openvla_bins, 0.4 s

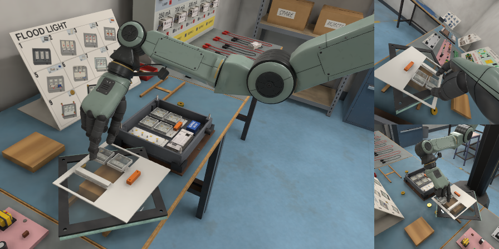R -201 39 755, -14 82 55, -47 43 -77, 16, tips 20 49 148, 27 117 150, 8 52 90, -13 48 80. Base. Camera 576, 13 -81 -57

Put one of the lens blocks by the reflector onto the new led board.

126 140 137 128 127 127 36 128 128 128 128 128 128 128 128 128 128 128 128 128 128 128
